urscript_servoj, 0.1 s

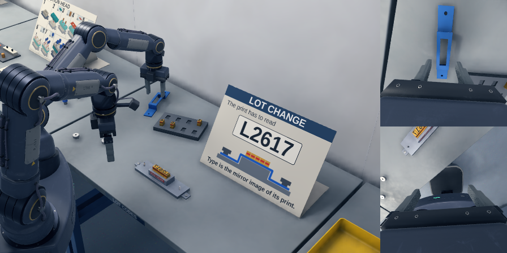R joints -55 22 -9 108 -12 65 52, 309 13 229, 0 0 -100, 0 -100 0, 110. L joints 28 50 -14 53 -6 66 22, 527 549 67, 0 0 -100, 83 -55 0, 55. Torso joints 505. Base. Camera 305 -1191 1150, 17 79 -58, 98 -21 0
servoj([-0.9535, 0.3846, -0.1570, 1.8915, -0.2022, 1.1321, 0.9105]) # right
rq_move(0) # right
servoj([0.4835, 0.8708, -0.2468, 0.9274, -0.1027, 1.1520, 0.3915]) # left
rq_move(128) # left
set_torso([0.505])
set_base([0.000, 0.000, 0.0000])

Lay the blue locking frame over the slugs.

servoj([0.4955, 0.8838, -0.2517, 0.9035, -0.0952, 1.1521, 0.4088]) # left
set_base([0.000, 0.000, -0.0005])
